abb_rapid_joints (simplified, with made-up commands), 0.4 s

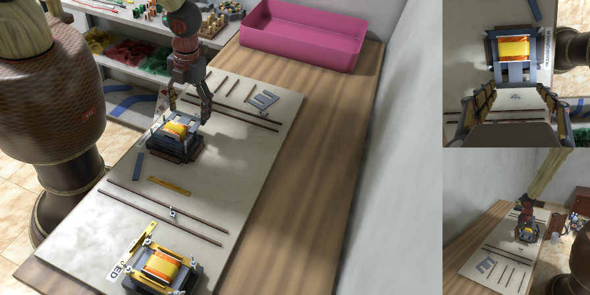R joints -11 17 35 103 0 25 101, 509 92 76, 1 0 -100, -100 1 -1, 95. Torso joints 260. Base. Camera 875 -547 692, -26 64 -72, 91 41 4
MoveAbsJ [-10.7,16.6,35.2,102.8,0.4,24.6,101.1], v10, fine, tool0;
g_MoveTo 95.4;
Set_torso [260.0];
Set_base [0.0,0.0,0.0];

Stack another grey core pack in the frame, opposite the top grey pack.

MoveAbsJ [-8.2,16.4,35.4,103.1,-0.7,24.4,99.5], v60, fine, tool0;
g_MoveTo 83.5;
